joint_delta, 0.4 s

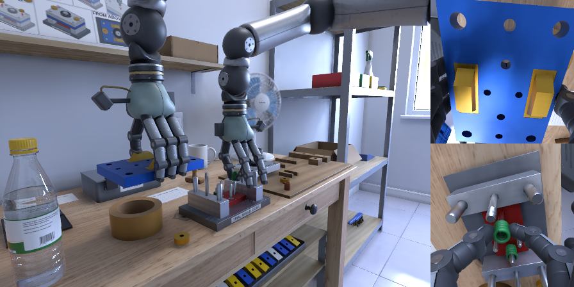R joints 100 4 -114 88 -66 11 5, 510 22 845, 0 0 -100, -98 17 0, 12, tips 0 -16 145, 23 78 145, 0 13 146, -23 78 145. L joints 117 43 -125 108 -68 13 -29, 514 255 913, 0 -1 -100, 100 -1 0, 103, tips 0 62 145, 23 -59 147, 0 -59 147, -23 -59 147. Torso joints 695. Base. Camera 116 492 1017, 69 -70 -15, -71 -70 -2

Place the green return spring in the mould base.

R479496489490513483494488t500509497i500500500m500487495r500500500 L503500501502497502501486t500454495i500528500m500526500r500525500 B500500500
